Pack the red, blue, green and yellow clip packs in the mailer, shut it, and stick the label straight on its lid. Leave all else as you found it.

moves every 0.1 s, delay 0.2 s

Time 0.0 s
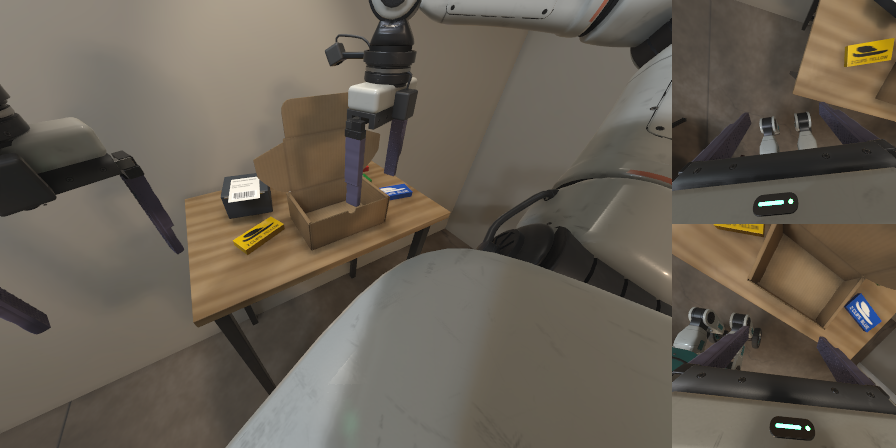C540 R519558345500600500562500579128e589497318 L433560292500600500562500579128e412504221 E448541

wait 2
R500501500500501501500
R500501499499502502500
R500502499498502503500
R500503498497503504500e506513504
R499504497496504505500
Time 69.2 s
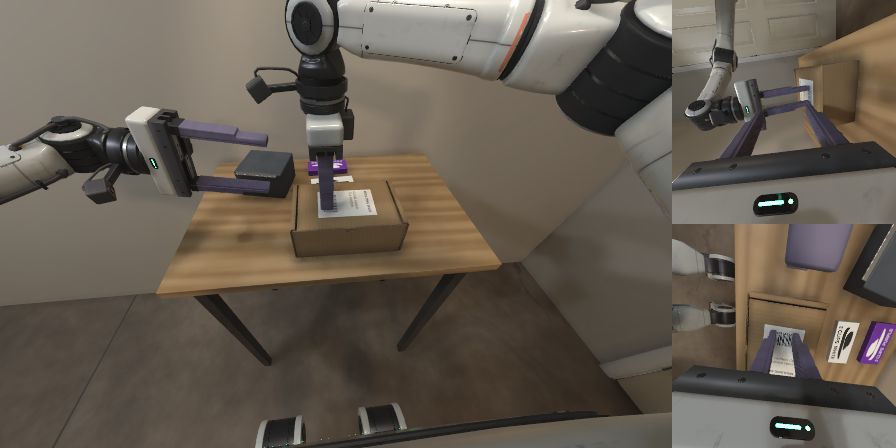C546 R496573336500600500492500600030e564511304 L472552334598517508483598499080e375539260 E494547

R530465502
R531468502
R526473502
R518482502
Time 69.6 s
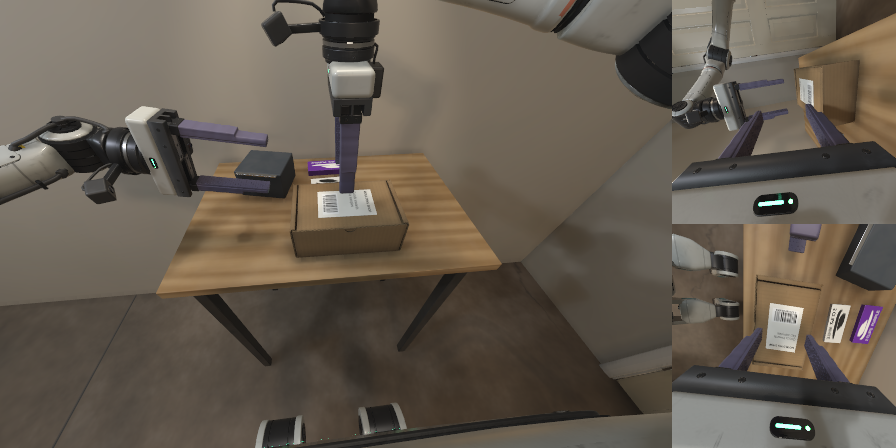C546 R506557336499600500493499600080e570504301 L472552334598517508483598499080e375539260 E494547

R511489501
R505495500
R501499500
hold
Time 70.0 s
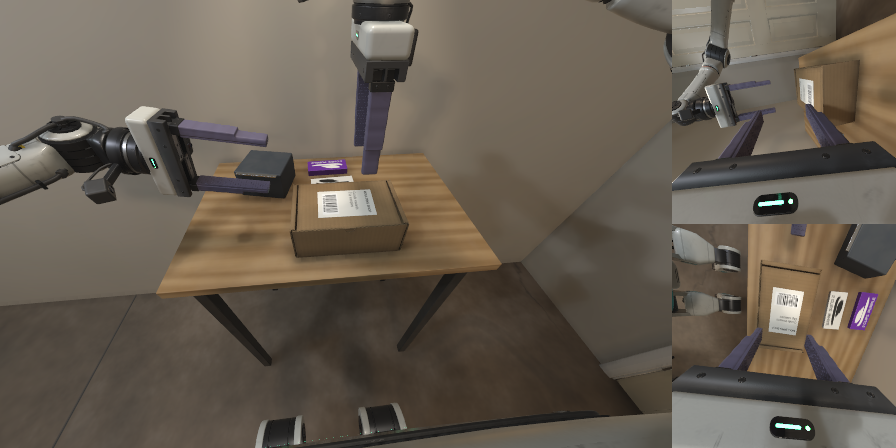C546 R513550337500600500493500600080e575502299 L472552334598517508483598499080e375539260 E494547

hold
hold
hold
hold
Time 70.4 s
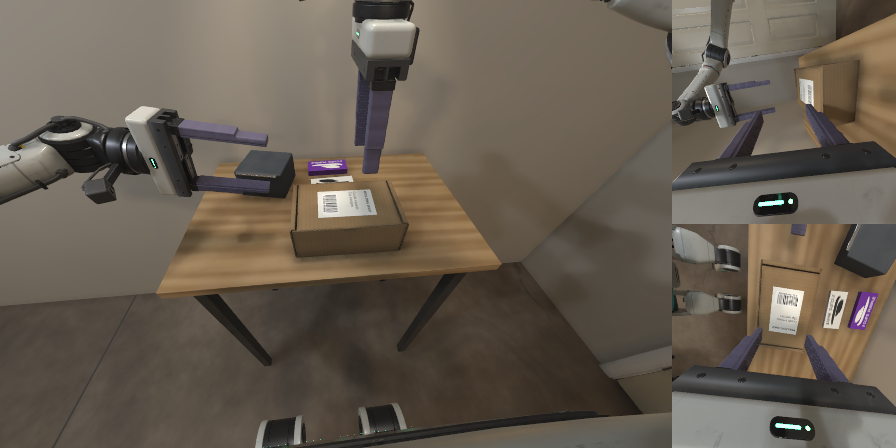C546 R513550337500600500493500600080e575502299 L472552334598517508483598499080e375539260 E494547

hold
hold
hold
hold
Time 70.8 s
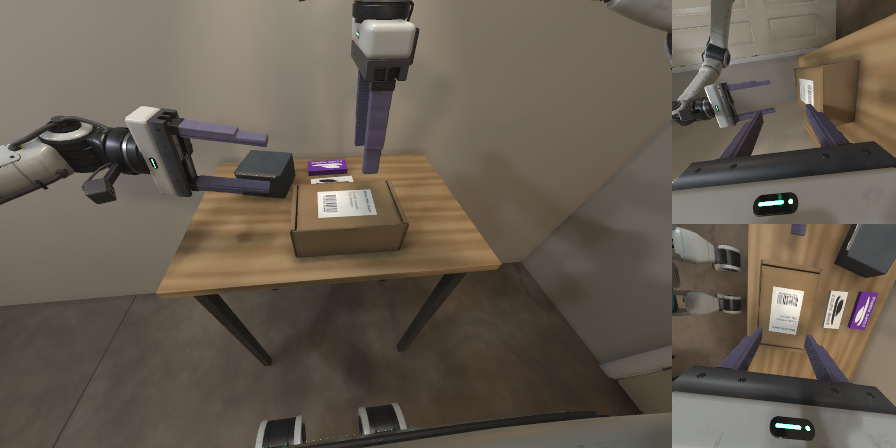C546 R513550337500600500493500600080e575502299 L472552334598517508483598499080e375539260 E494547

done
